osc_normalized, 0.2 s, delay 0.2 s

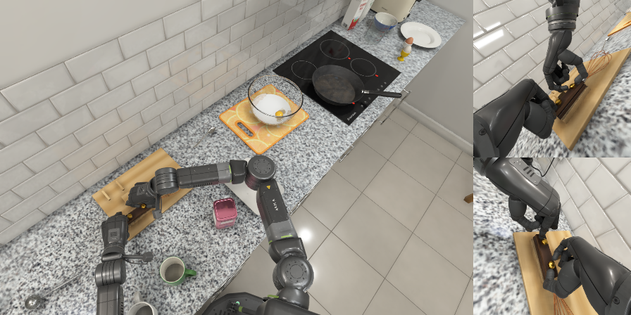R 559 -324 47, 0 -1 -100, 95 30 -1, 10, tips 18 29 106, 18 65 108, 7 43 72, -10 41 62, -21 40 57. L 591 -250 55, 26 -45 -86, -42 74 -52, 0, tips 21 -44 80, 17 -51 125, 6 -44 75, -10 -40 66, -22 -38 60. Base. Camera 211 -43 1046, 8 -52 -85, -95 -30 10

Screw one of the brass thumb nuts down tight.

[0.010, 0.006, 0.001, 0.001, -0.002, 0.533, 0.79, 0.000, 0.000, 0.000, -0.006, 0.001, 0.000, 0.000, 0.000, 0.000, 0.000, -0.001, 0.009, -0.002, 0.000, 0.007, 0.000, 0.000, 0.000, 0.000, 0.000, 0.000, 1.00, 0.000, 0.000, 0.000, 0.000, 0.000, 0.000, 0.000, 0.000, 0.000, 0.000, 0.000, 0.000, 0.000, 0.000, 0.000, 0.000, 0.000, 0.000]
